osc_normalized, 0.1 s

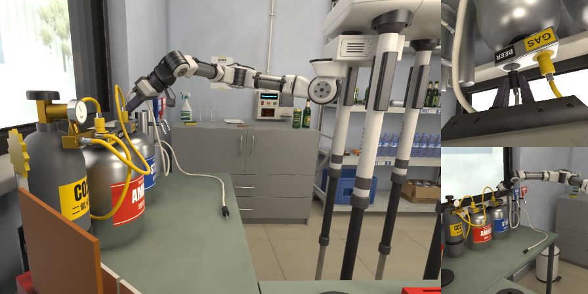R 913 231 321, 75 3 -66, -5 100 -1, 20. Base. Camera 465 1021 390, 16 -96 -22, -99 -17 3

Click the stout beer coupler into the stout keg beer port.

[0.003, -0.001, -0.032, 0.004, 0.012, -0.003, 1.00, 0.000, 0.000, 0.000]
